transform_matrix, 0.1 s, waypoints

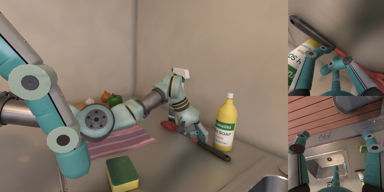R 452 17 248, 0 0 -100, 0 100 0, 142, tips 0 -82 147, 71 41 147, -71 41 147. L 682 567 10, 48 14 -87, -84 -20 -50, 31, tips 0 -29 102, 18 -11 146, -18 -11 147. Camera 582 -19 308, -19 95 -23, 98 20 3
right matrix: -1.000 0.001 -0.004 0.452 0.001 1.000 -0.001 0.017 0.004 -0.001 -1.000 0.248; gripper: 0.142; thumb: 0.000 -0.082 0.147; index: 0.071 0.041 0.147; middle: -0.071 0.041 0.147
left matrix: 0.241 -0.844 0.480 0.682 -0.970 -0.198 0.140 0.567 -0.023 -0.499 -0.866 0.010; gripper: 0.031; thumb: 0.000 -0.029 0.102; index: 0.018 -0.011 0.146; middle: -0.018 -0.011 0.147

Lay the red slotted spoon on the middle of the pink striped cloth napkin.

left matrix: 0.215 -0.867 0.450 0.653 -0.976 -0.180 0.121 0.546 -0.024 -0.466 -0.885 0.010; index: 0.019 -0.008 0.146; middle: -0.019 -0.011 0.147
